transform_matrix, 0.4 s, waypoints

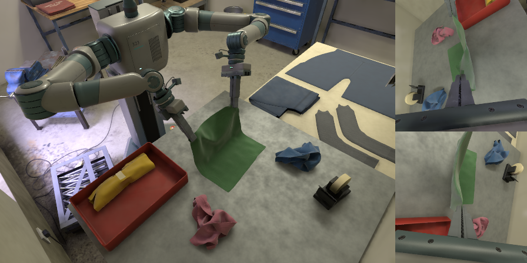R 638 -197 183, 47 18 -86, 88 1 48, 2. L 637 50 181, 41 -50 -76, -88 0 -48, 2. Base. Camera 1126 -593 887, -51 45 -73, 70 71 -5
right matrix: -0.089 0.877 0.472 0.638 0.984 0.005 0.177 -0.197 0.153 0.481 -0.864 0.183; gripper: 0.002
left matrix: -0.234 -0.879 0.414 0.637 -0.867 -0.004 -0.498 0.050 0.439 -0.476 -0.762 0.181; gripper: 0.002
base: 0.000 0.000 0.000

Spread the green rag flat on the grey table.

right matrix: -0.090 0.878 0.469 0.605 0.984 0.006 0.178 -0.197 0.153 0.478 -0.865 0.146; gripper: 0.005
left matrix: -0.238 -0.876 0.420 0.604 -0.867 -0.004 -0.498 0.049 0.438 -0.483 -0.758 0.146; gripper: 0.000
